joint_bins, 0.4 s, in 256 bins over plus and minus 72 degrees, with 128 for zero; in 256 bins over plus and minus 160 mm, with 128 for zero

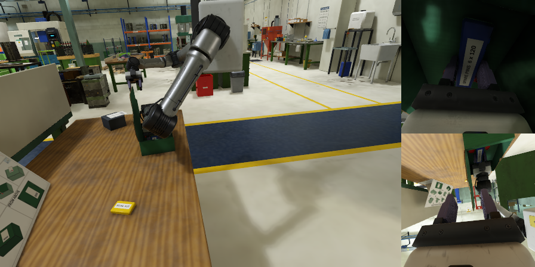R joints 53 47 -62 98 108 -71 -65, 492 -157 1064, -18 71 -68, -97 -24 1, 50. L joints 36 28 -79 102 41 -84 -4, 364 86 822, 0 0 -100, 97 23 0, 42. Torso joints 471. Base. Camera 77 1099 1332, 3 -90 -43, -100 -1 -6

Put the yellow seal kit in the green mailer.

128 128 128 128 128 128 128 134 130 129 129 133 130 124 130 153 128 128 128 128
